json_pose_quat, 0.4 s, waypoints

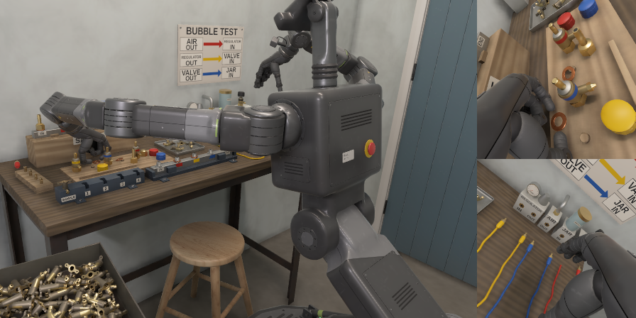R 452 -222 235, 0 0 -100, 100 0 0, 96, tips 15 -12 123, 21 106 124, 4 106 125, -13 107 122, -28 104 102. L 640 367 5, 0 0 -100, -27 96 0, 18, tips 17 -24 106, 17 -70 107, 6 -43 74, -10 -40 66, -22 -39 60. Base. Camera -509 857 479, 67 -66 -35, -69 -73 6
{"right": {"position": [0.452, -0.222, 0.235], "rotation": [0.001, -0.707, -0.707, 0.001], "gripper": 0.096, "thumb": [0.015, -0.012, 0.123], "index": [0.021, 0.106, 0.124], "middle": [0.004, 0.106, 0.125], "ring": [-0.013, 0.107, 0.122], "little": [-0.028, 0.104, 0.102]}, "left": {"position": [0.640, 0.367, 0.005], "rotation": [0.002, 0.138, -0.990, 0.000], "gripper": 0.018, "thumb": [0.017, -0.024, 0.106], "index": [0.017, -0.070, 0.107], "middle": [0.006, -0.043, 0.074], "ring": [-0.010, -0.040, 0.066], "little": [-0.022, -0.039, 0.060]}, "base": [0.000, 0.000, 0.000]}

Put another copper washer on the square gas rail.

{"left": {"position": [0.640, 0.367, 0.003], "gripper": 0.013, "thumb": [0.017, -0.029, 0.106], "index": [0.017, -0.066, 0.107], "middle": [0.006, -0.044, 0.074], "little": [-0.021, -0.039, 0.059]}}
